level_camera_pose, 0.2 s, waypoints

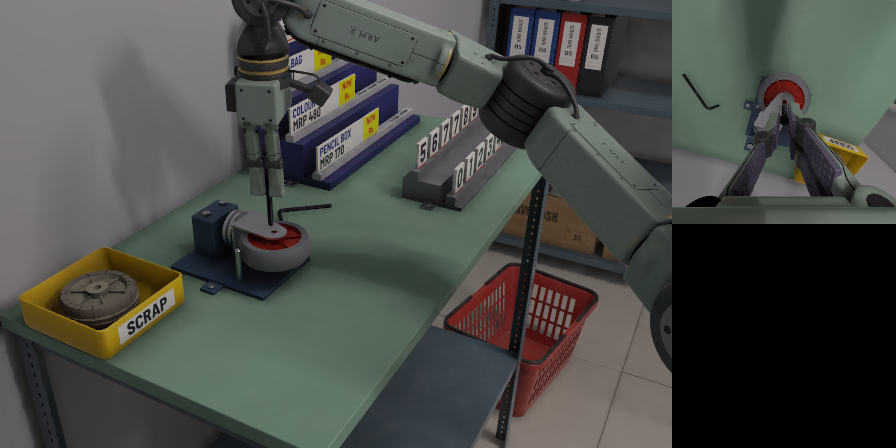R -91 406 862, 0 100 1, -16 1 -99, 10. Base. Camera 559, 0 48 88, 100 0 0
R477602466500600501484501401010 B500500500

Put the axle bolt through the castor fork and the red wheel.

R478603466500600499470499405006
